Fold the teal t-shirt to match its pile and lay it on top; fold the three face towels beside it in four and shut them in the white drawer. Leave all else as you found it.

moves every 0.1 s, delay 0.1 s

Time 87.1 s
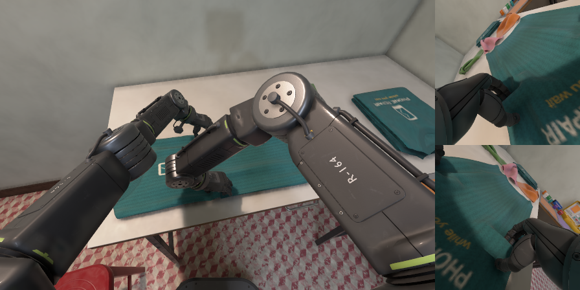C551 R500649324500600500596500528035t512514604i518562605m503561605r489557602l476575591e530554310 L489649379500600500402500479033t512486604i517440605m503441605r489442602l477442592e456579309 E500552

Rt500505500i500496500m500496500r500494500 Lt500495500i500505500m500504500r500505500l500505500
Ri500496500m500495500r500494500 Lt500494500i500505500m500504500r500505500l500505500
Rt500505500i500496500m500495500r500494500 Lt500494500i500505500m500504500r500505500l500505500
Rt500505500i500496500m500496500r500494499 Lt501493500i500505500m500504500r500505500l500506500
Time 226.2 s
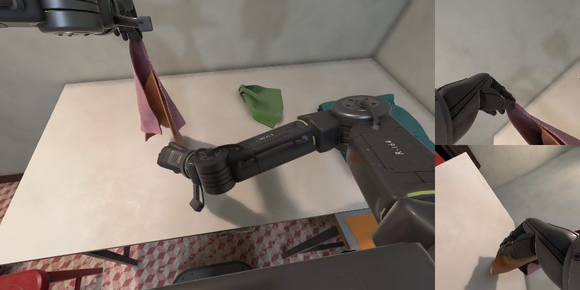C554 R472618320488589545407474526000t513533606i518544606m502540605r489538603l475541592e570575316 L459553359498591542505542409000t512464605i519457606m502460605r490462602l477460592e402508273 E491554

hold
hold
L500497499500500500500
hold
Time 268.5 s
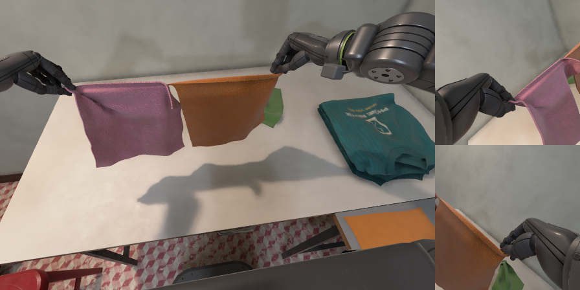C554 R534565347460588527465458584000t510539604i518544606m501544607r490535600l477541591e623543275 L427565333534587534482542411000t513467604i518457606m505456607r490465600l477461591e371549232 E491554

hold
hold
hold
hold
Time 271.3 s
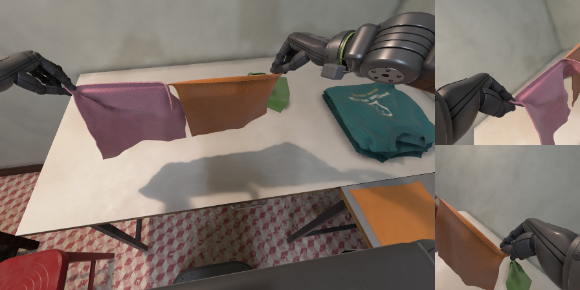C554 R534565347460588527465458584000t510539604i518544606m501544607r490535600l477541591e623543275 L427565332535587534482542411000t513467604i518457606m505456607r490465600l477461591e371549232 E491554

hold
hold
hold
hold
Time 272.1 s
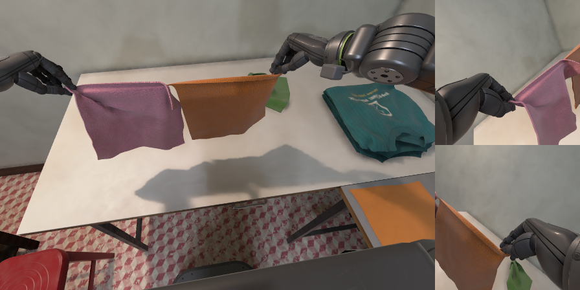C554 R534565347460588527465458584000t510539604i518544606m501543607r490535600l477541591e623543276 L427565333535587534482542411000t513467604i518457606m505456607r490465600l477461591e372549232 E491554

hold
hold
hold
hold
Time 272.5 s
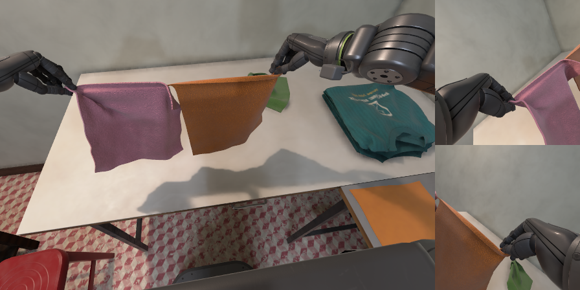C554 R533565347460588527465458584000t510539604i518544606m501543607r490535600l477541591e623543275 L427565333536587534482542411000t513467604i518457606m505456607r490465600l477461591e371549232 E491554

hold
hold
hold
hold
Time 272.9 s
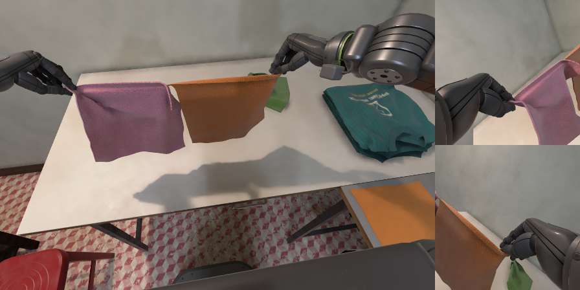C554 R533565347460588527465458584000t510539604i518544606m501543607r490535600l477541591e623543275 L427565333536587534482542411000t513467604i518457606m505456607r490465600l477461591e371549232 E491554

hold
hold
hold
hold
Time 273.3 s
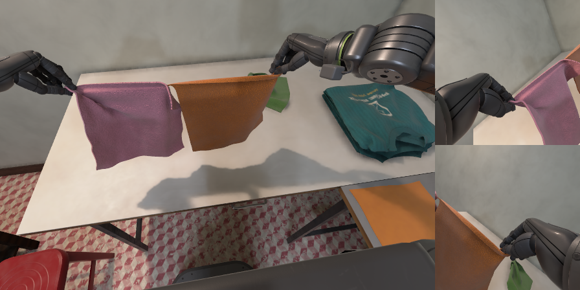C554 R533565347460588527465458584000t510539604i518544606m501543607r490535600l477541591e623543275 L427565333536587534482542411000t513467604i518457606m505456607r490465600l477461591e371549232 E491554

hold
hold
hold
hold
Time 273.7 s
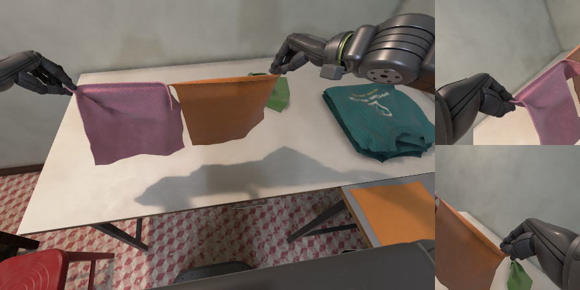C554 R533565347460588527465458584000t510539604i518544606m501543607r490535600l477541591e623543275 L427565333536587534482542411000t513467604i518457606m505456607r490465600l477461591e371549232 E491554

hold
hold
hold
hold
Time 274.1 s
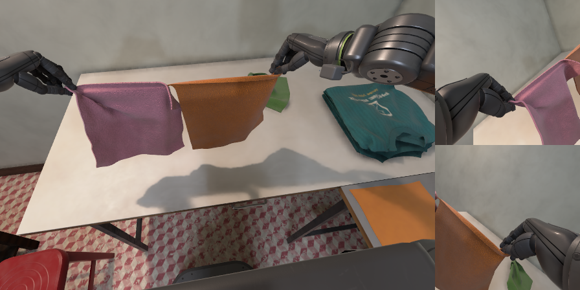C554 R533565347460588527465458584000t510539604i518544606m501543607r490535600l477541591e623543275 L427565333536587534482542411000t513467604i518457606m505456607r490465600l477461591e371549232 E491554

hold
hold
hold
hold
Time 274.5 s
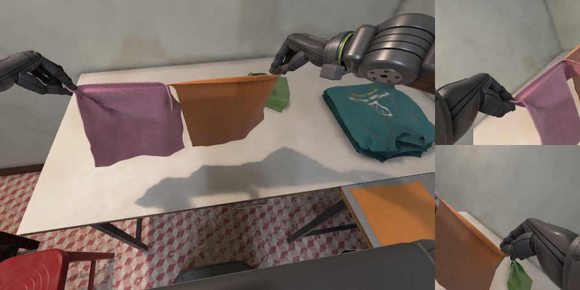C554 R533565347460588527465458584000t510539604i518544606m501543607r490535600l477541591e623543275 L427565333536587534482542411000t513467604i518457606m505456607r490465600l477461591e371549232 E491554

R503498496498500498500 L501500495498499502500
R503499491496500497500 L503500490495499503500
R504500484493500495500 L506501483492499504500
R504502479491500493500 L509503478490499505500
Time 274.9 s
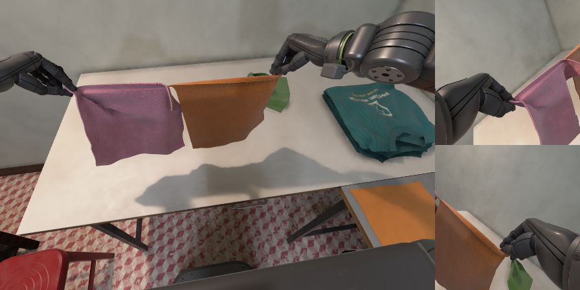C554 R534565346461589525464460584000t510539604i518544606m501543607r490535600l477541591e623543275 L428565331534588532482540410000t512467604i518457606m505456607r490465600l477461591e372549232 E491554

R504505477490501492500 L509506476489499506500
R504507477490501492500 L509508475489499507500
R504509477490500492500 L508510476489499506500
R504510477491500492500 L507512476489499506500
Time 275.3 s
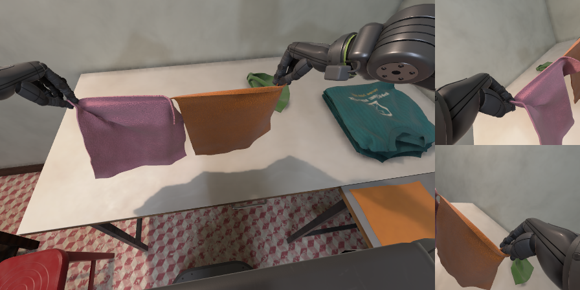C554 R535567339468593515462472588000t510539604i518544606m501543607r490535600l477541591e623542275 L430567324529593522481528406000t512467604i518457606m505457607r490465600l477461591e371549232 E491554

R504514476492500492500 L506515475490500506500
R504518476492501492500 L505519475490500506500
R504523477493500493500 L504524477492500506500
R503526481494500494500 L503527481493500505500
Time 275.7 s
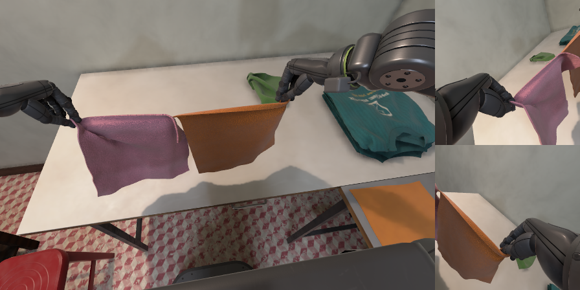C554 R536572331476597506461485591000t510539604i518544606m501543607r490535600l477541591e623542274 L432572316523597511480516403000t512467604i518457606m505457607r490465600l477461591e371549230 E491554

R503527489 L502528489
R501527497499500498500 L501528497
R501526505 L499527505500500501500
R500525511502500500500 L498526510
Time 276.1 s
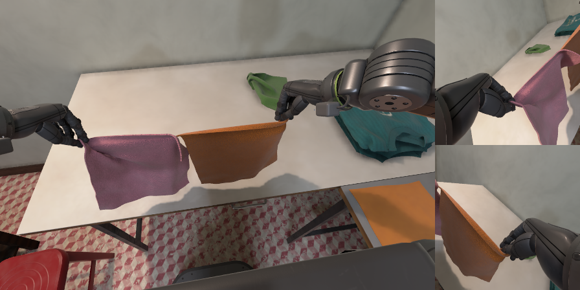C554 R536581327480598501460491591000t510540604i518544606m501544607r490535600l477541591e624544274 L433581312520598506480510402000t512467604i518457606m505457607r490465600l477461591e371550229 E491554

R499525516502500501500 L497526515502500500500
R498525519503500501500 L496526518503500500500
R498524522503500501500e495499513 L496525521504500500500
R498524525504500501500e494499515 L496525524504500499500
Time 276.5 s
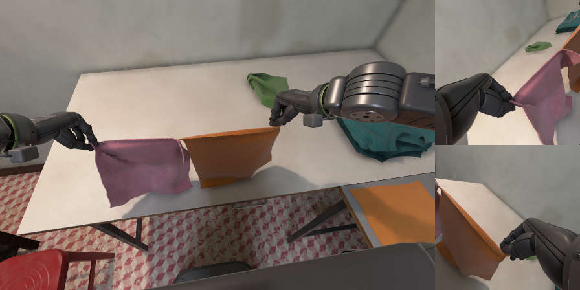C554 R536590331479598503460489591000t510540604i518544606m501543607r490535600l477541591e623546276 L433590316520598507480511403000t512467604i518457606m505457607r490465600l477461591e371551232 E491554

R498524527504500502500e491500517 L495525526504500499500
R497524529504500502500 L495525528504500499500
R497524530505500502500 L495525529505500499500
R497523531505500502500 L495524530505500499500e504507524
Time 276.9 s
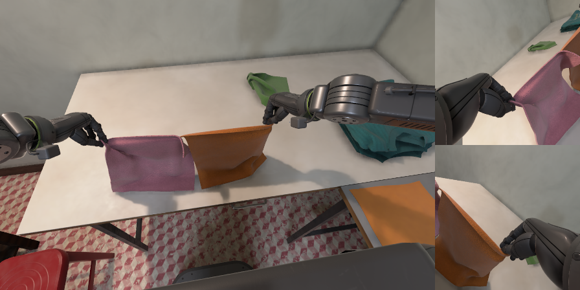C554 R534598340477597506460485591000t510540604i518544606m501543607r490535600l477541591e620545282 L431598325522597511480516403000t512467604i518457606m505457607r490465600l477461591e372554237 E491554

R497524531505500503500 L495524530505500499500
R497523530505500503500 L495524530505500499500
R497524529505500503500 L495525529505500499500
R497523529504500502500 L495525528505500499500
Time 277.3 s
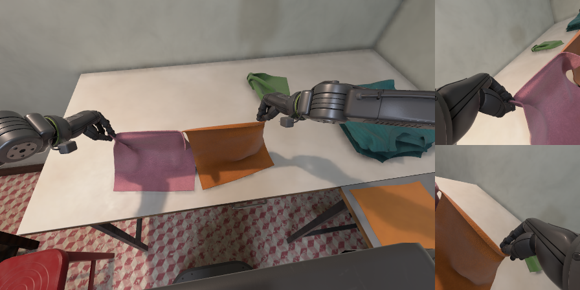C554 R533606351473596511461479590000t510539604i518544606m501543607r490535600l477541591e616548288 L430606336524596516480521404000t512467604i518457606m505457607r490465600l477461591e373557244 E491554

R497524527504500502500 L495525526504500499500
R498523526504500502500 L496525524504500499500
R498523525504500502500 L496524524504500499500
R498523524504500502500 L496524523504500499500
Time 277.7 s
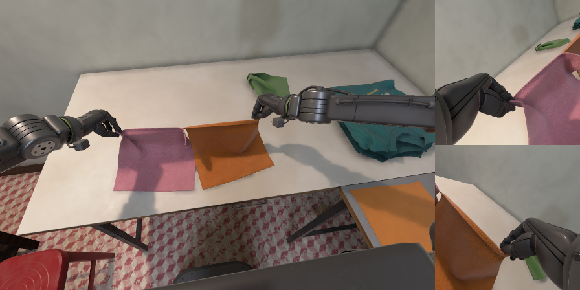C554 R532615360471595514461475589000t510539604i518544606m501543607r490535600l477541591e612552294 L428614345526594521481526405000t512467604i518457606m505457607r490465600l477461591e375561251 E491554

R498523524504500503500 L496524523504500499500
R498523524504500503500 L496524523504500499500
R497523525504500503500 L496524524504500499500
R498523525504500502500 L496524524504501499500
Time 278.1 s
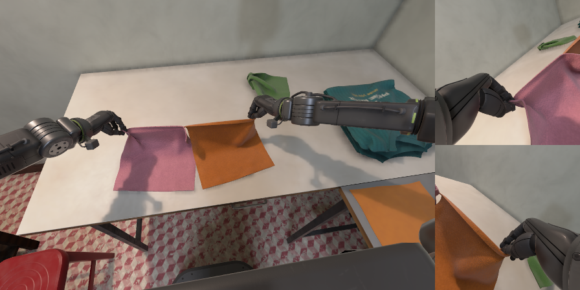C554 R530623368468593517462470587000t510539604i518544606m501543607r490535600l477541591e608559298 L427622353528593525481531407000t512467604i518457606m505457607r490465600l477461591e378565257 E491554

R498523525505500502500 L497525524504501499500
R498523525505500503500 L497524524505500499500
R498523524504500503500 L497524524505500499500
R498523524504500503500 L496524524504500499500
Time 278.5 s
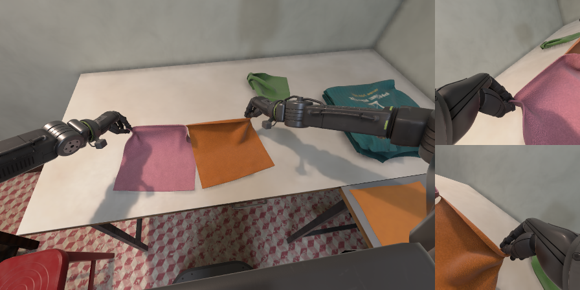C554 R529631377465591521462465586000t510539604i518544606m501543607r490535600l477541591e603567301 L426631362531591529481535408000t512467604i518457606m504457607r490465600l477461591e382568265 E491554

R498522525504500503500 L495523524504500499500
R498522524504500503500 L495521524504501499500
R498519521504501502500 L496518520504501499500
R499515516503501502500 L497514515
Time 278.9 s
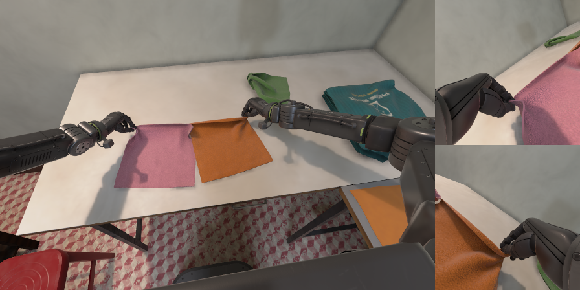C554 R528639385461589524463461584000t510539604i518544606m501543607r490535600l477541591e596576303 L424639370533589533482540410000t512467604i518457606m504457607r490465600l477461591e390566277 E491554

R500508509 L499508508
R501503504 L500504503
L501501500
hold
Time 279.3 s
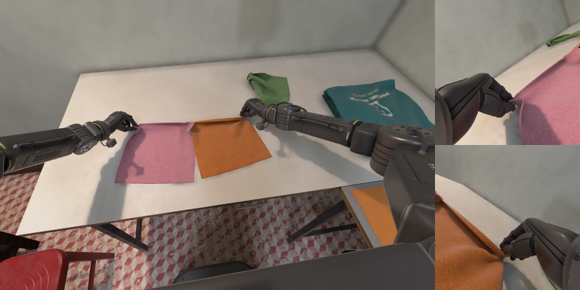C554 R527643389460588526464458583000t510539604i518544606m501543607r490535600l477541591e592581304 L424643374534587535482542411000t512467604i518457606m504457607r490465600l477461591e395568282 E491554

hold
R499500506 L501501502
R497500511501500499500 L501502505
R496500515 L501502507
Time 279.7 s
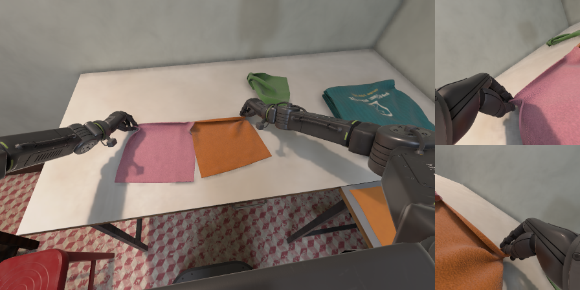C554 R527643391460588527464458583000t510539604i518544606m501543607r490535600l477541591e591581304 L423643375534587535482542411000t512467604i518457606m504457607r490465600l477461591e395568283 E491554

R497500517 L501502508501501501500
R496500517 L501502508
R496500516 L502502508
R498499511 L501501505
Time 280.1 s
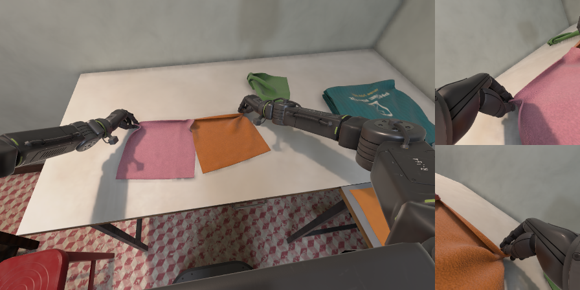C554 R526644396460588527463458583000t510539604i518544606m501543607r490535600l477541591e586581307 L423643378534587535482543412000t512467604i518457606m504457607r490465600l477461591e399569285 E491554

hold
hold
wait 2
R501497502501500500500t506524487i498483493m503492495r499503501l499502501 L500498500t504474487i498515493m500509495r499497501l499497501
R502496504t504503497i499500499m502504498r498513503l497512502 L499496500499500500500t502493496i500497500m499494499r498488503l496487503e501500501
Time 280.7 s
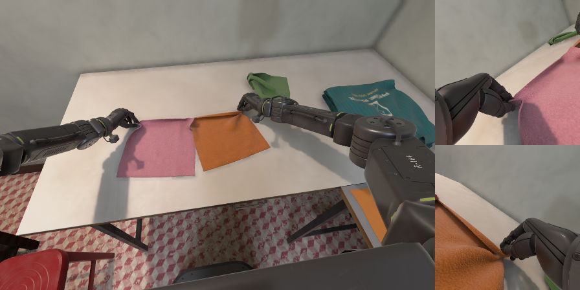C554 R525644398460588527464458583000t510539604i518544606m501543607r490535600l477541591e582581309 L423644380533587535482543412000t512467604i518457606m504457607r490465600l477461591e400569287 E491554

R503492504t502479501i500520501m502520499r498530503l498524502 L497492500t500515500i500480500m498479499r497470503l498473502e499498500
R504490503t502473501i499524499m501521499r499531502l500525500 L496490499498500501500t500525501i499475500m499478500r499473501l501473500e497495499
R503487501t502471500i499522497m501516499r501518500 L496488499t500526501i499481499m500485499r501483499e498491501
R503486500500501500500t500484500i500512498m501511500r502508499l502509498 L496487498498500501500t500514500i499489499m500490499r502492499l502492498e498488501
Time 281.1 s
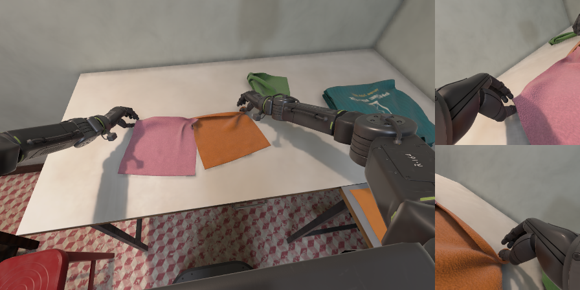C554 R526642400460588528464457583022t512524605i518559607m503559606r488561604l475563594e582579310 L422642380533588534482542411025t513478605i519441606m503440606r488440604l475437594e400568286 E491554

R503486499499501499500i500504500m500506500r501504499 L497486498498500501500r501494499l501496499e498487501
R503485499 L496485497498499502500i500498500e495488499
R502485498498500498500i500499500 L496485497497499502500m500499500e496486499
R501484497498501497500 L497484496497499502500
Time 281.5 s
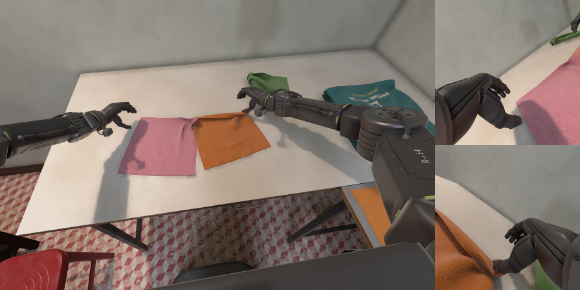C554 R527638400461588527464458583049t513508605i517570606m503570606r490570603l477572592e584575310 L420638380532589533481540410049t513492605i518430605m503430605r489430602l477428592e398564286 E491554

R501483496497501496500 L498483496497500503500
R502483495497501496500 L497483495497499503500
R502485495497501496500 L498485495498499503500
R502488495 L499489495498499502500
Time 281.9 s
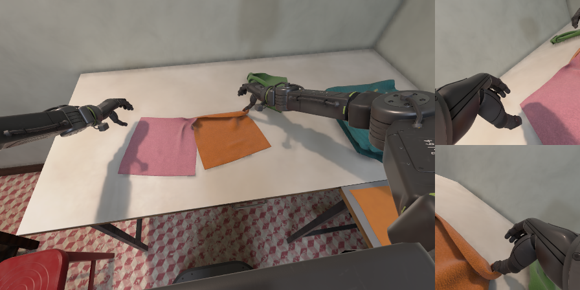C554 R528633399465590525463462585049t512508605i517569605m503570605r489570602l477572592e586567312 L419632379529591530481536409049t513492605i518430606m503430605r489430602l477428592e396558285 E491554

L500493496
R501496498499500499500 L500496497499500501500
hold
hold
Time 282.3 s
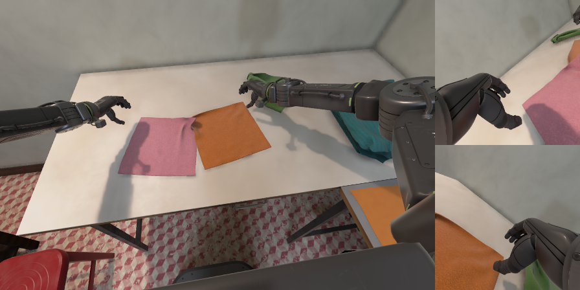C554 R528630398467591524463464586049t512508605i517570605m503570605r489570602l477572592e587562313 L418630378527592528481534408049t513492605i518430606m503430605r489430602l477428592e394555284 E491554

hold
hold
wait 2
R499499498 L502499499
hold
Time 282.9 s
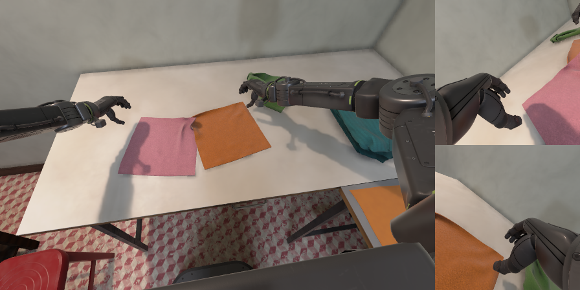C554 R528630398468592523463465586049t512508605i517570605m503570605r489570602l477572592e586561313 L419630378527592528481533408049t513492605i518430606m503430605r489430602l477428592e394554284 E491554

L502499499
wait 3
L501499498
R501499496 L501499496 B502500500
R501499493 L502499493 B505500500
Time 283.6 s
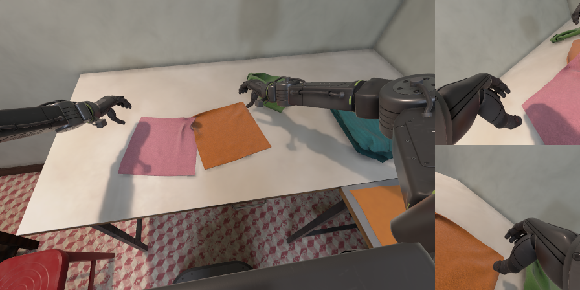C554 R528630398468592523463465586049t512508605i517570605m503570605r489570602l477572592e586561313 L419630378527592528481533408049t513492605i518430606m503430605r489430602l477428592e394554284 E491554

R502500491 L502500491 B508500500
R503501489 L503501489 B510500501
R503500486 L503500486 B511500501
R504499483 L504499483 B513501500
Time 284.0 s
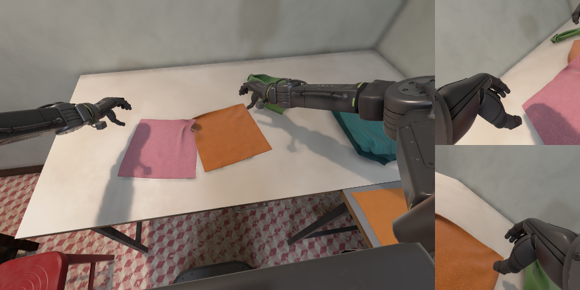C554 R528630396468592523463465586049t512508605i517570605m503570605r489570602l477572592e589561312 L420630376526592528481534408049t513492605i518430606m503430605r489430602l477428592e392555282 E491554

R505498481 L505498481 B514501500
R504499480e514499491 L505499480 B515500501
R504500480e513499492 L504500480 B515500501
R505500480e513499491 L505500480 B515501501
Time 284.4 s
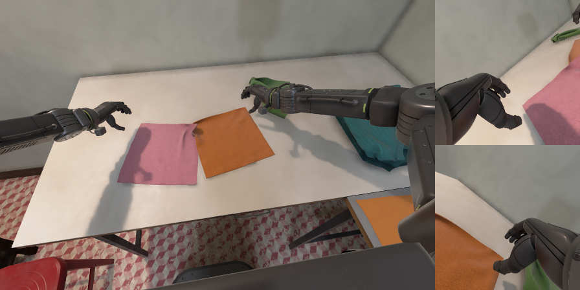C554 R530629390468592523463465586049t512508605i517570605m503570605r489570602l477572592e594562309 L421630370526592528481534408049t513492605i518430606m503430605r489430602l477428592e388557276 E491554

R504499480e512500492 L505500481 B514501500
R504499481500501500500 L504499482 B513500500
R504499483 L504499483 B512500501
R504499485 L504499485500501500500 B510500501
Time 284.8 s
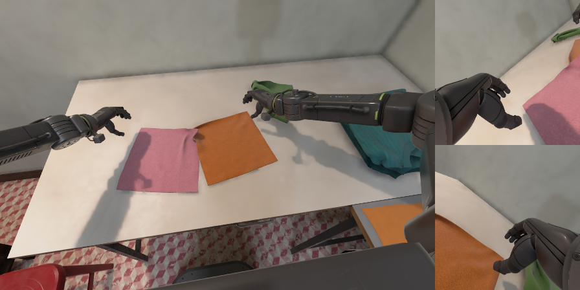C554 R531629384468592524463465586049t512508605i517570605m503570605r489570602l477572592e599561305 L422629364526592528481533408049t513492605i518430606m503430605r489430602l477428592e384560269 E491554

R503500488 L503500488 B508500500
R502500490 L502499491 B506500500
L502499493
R501499496
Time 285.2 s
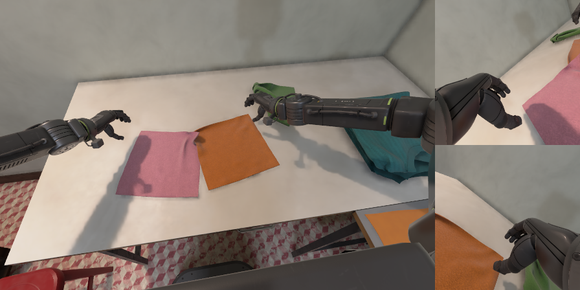C554 R532629380468592524464465586049t512508605i517570605m503570605r489570602l477572592e602562303 L423629360526592528480533408049t513492605i518430606m503430605r489430602l477428592e381562265 E491554

L501499497
hold
hold
hold
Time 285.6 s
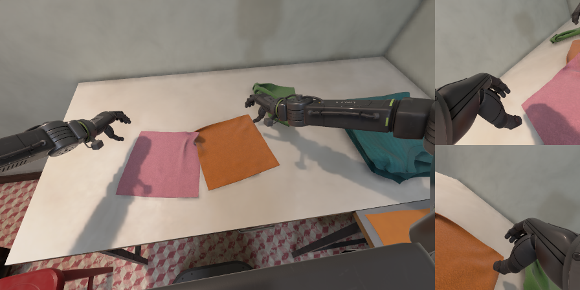C554 R532629379468592524464465586049t512508605i517570605m503570605r489570602l477572592e602562303 L423629359527592528480533408049t513492605i518430606m503430605r489430602l477428592e381562265 E491554

R494496492499501499500t500501500m500499500r500498500l500498500 L500497494499500501500t500499500r500502500l500502500
R486492483497501498500t501508500i500496500m500498500 L500494488497500503500t500492500i500503500m500502500
R476488471495502496500t500502500i500498500 L500492480495501504500t500498500i500502500l500501500
R469485462494503495500t500507499i500496499m500497499 L500491474494501505500t500494500i500503500m500502500l500501500
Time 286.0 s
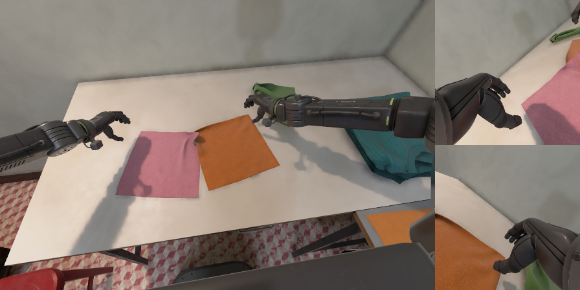C554 R530628377469592523464466587046t513510605i517569605m503569606r489569602l477570592e602560303 L423628358526593527480532407047t513490605i518430606m503430605r489431602l477430592e380561264 E491554

R465486457493503494500t500499500i500501500m500499500 L501491471493501506500t500502500i500501500
R465488455492503494500t500498500i500501500e485483513 L501492470493501506500
R465491455492503495500e481485515 L502494471493501507500
R465493456493503495500 L502496471493501506500
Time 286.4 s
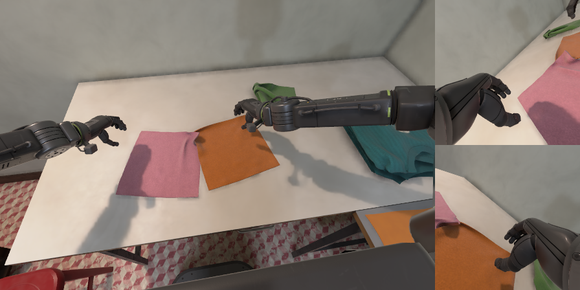C554 R519624364475595517465475590042t513513605i517567605m503567605r489569602l477570592e600554306 L423626349520596520477524406043t513488605i518433606m503432605r489431602l477431592e378555260 E491554

R465495457493502495500 L503497471494501506500
R466496457494502495500 L504497471494502506500
R467497457494502495500 L504498472495502506500
R467499457494502496500e467501517 L504499472495502505500
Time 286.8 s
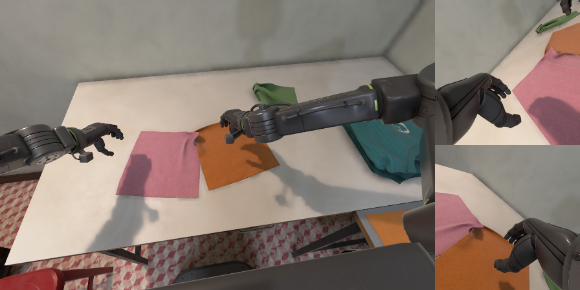C554 R508622349481598510467484593043t513511605i517567605m503568605r489569602l477570592e592552311 L423625339513598513475515404044t513489605i518433606m503432605r489431602l477431592e376552255 E491554

R468501458495502496500e462502517 L505500473495501505500
R468504459495502496500e460505516 L505503473495501505500
R469511460495502496500e457512514 L506509473495501504500
R470518460495502497500e456517512 L506516473496501504500
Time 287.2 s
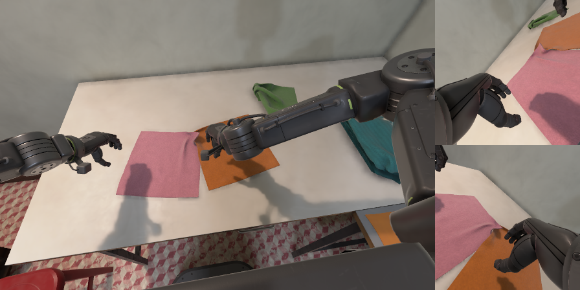C554 R497623335486599504469492595043t513511605i517567605m503568605r489569602l477570592e580553317 L424625330507600507472508404044t513489605i518433606m503432605r489431602l477431592e374551250 E491554

R471526460496502497500e454521510 L506522473496501504500
R473531461497502498500e449517508 L507526474496501504500
R477529467497501498500e454513505 L506523478
R482524474e463507503 L506519483498500502500
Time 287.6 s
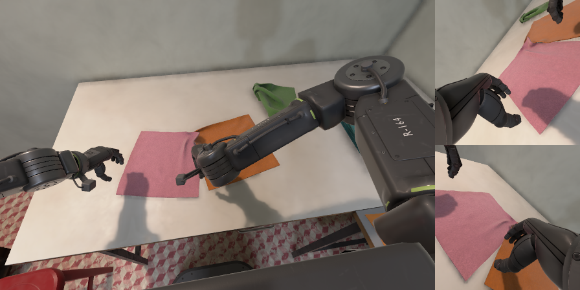C554 R487630322490600499472498596043t513511605i517567605m503568605r489569602l477570592e565558321 L426632321502600502471503404044t513489605i518433606m503432605r489431602l477431592e374554248 E491554

R490514484e476503501 L504512490
Re488501500
hold
hold
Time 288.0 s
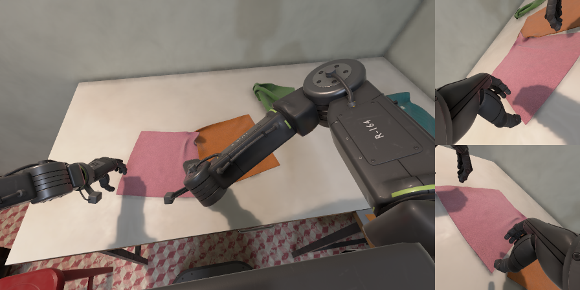C554 R482637315491600498472500596043t513511605i517567605m503568605r489569602l477570592e555560322 L427637317500600500471500404044t513489605i518433606m503432605r489431602l477431592e374556248 E491554

L501499499
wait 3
R502500500
hold
hold
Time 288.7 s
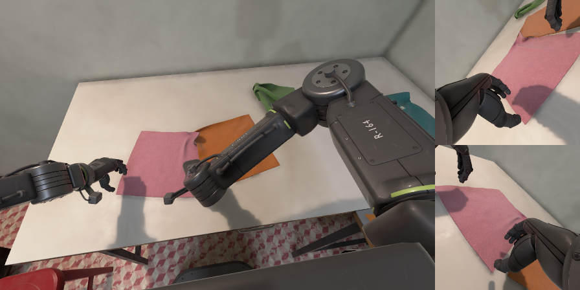C554 R482637315491600498472500596043t513511605i517567605m503568605r489569602l477570592e555560322 L427637317500600500471500404044t513489605i518433606m503432605r489431602l477431592e374556248 E491554

hold
R501504498 L502505498
R502510497 L503510497
R503514496500501499500 L503514496
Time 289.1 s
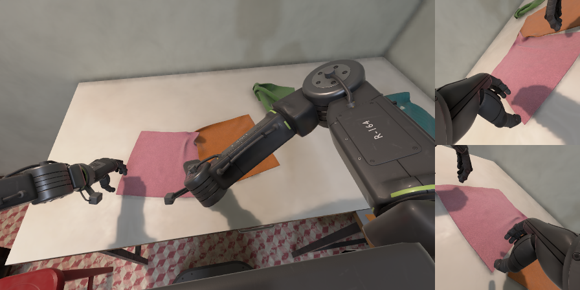C554 R482638315491600498472500596043t513511605i517567605m503568605r489569602l477570592e555561322 L427638317500600500471500404044t513489605i518433606m503432605r489431602l477431592e374556248 E491554

R503515496 L503515496
R503515496 L503515495
R503514496 L503514496500501501500
R502510496 L503510497
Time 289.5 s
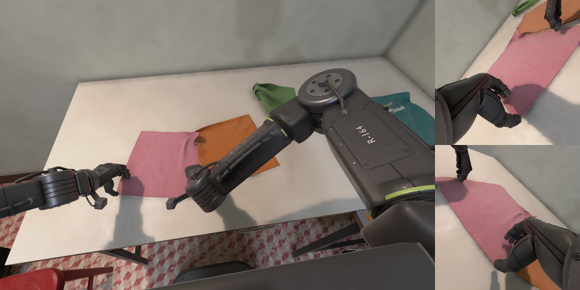C554 R483643314492600498473500596043t513511605i517567605m503568605r489569602l477570592e554565321 L428643316500600500471500404044t513489605i518433606m503432605r489431602l477431592e375558249 E491554

hold
L501501499500500500500
L501499499
hold
hold
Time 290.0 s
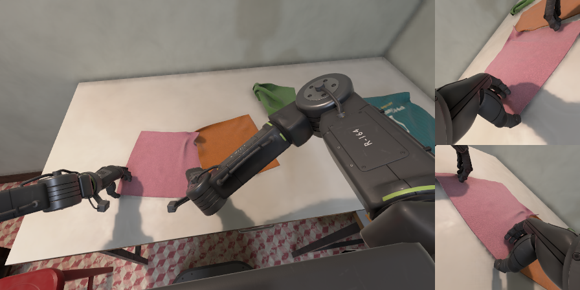C554 R483645314492600498473500596043t513511605i517567605m503568605r489569602l477570592e554567321 L428645315500600500470500404044t513489605i518433606m503432605r489431602l477431592e375560250 E491554

R501500500 L501500499
R501501500 L501501499
R501502500 L501502499
R501503499 L501502499
R501503499 L501503499
